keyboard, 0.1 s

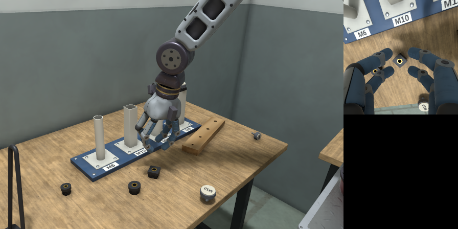R -23 408 659, -17 98 6, 86 12 50, 24, tips 18 -21 147, 18 20 147, -18 20 147, -18 -20 147. Base. Camera 1261, 2 44 90, 100 -6 0

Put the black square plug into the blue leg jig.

> f10 s6 k1 q1 l3
